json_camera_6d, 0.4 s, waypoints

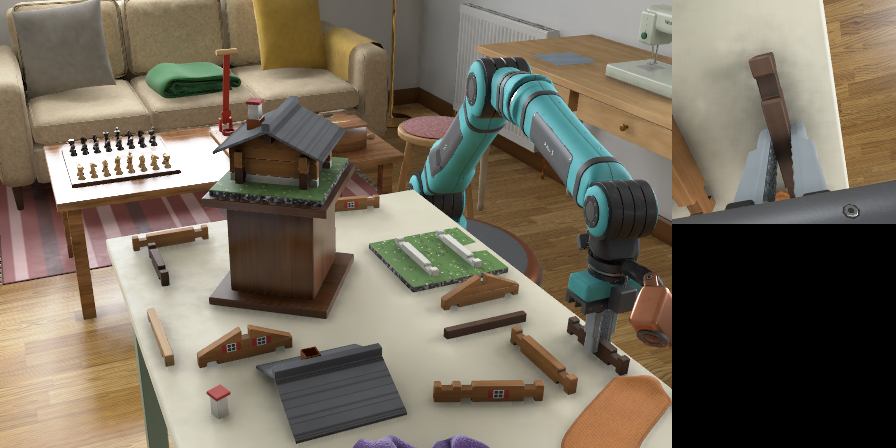R 405 182 1239, 0 91 42, 93 -16 34, 13. Base. Camera 713, 0 -91 -42
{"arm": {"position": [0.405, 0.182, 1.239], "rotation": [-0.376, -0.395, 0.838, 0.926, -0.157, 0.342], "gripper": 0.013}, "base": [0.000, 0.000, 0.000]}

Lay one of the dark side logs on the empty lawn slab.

{"arm": {"position": [0.377, 0.096, 1.244], "rotation": [-0.584, -0.349, 0.733, 0.812, -0.245, 0.531], "gripper": 0.000}, "base": [0.000, 0.000, 0.000]}
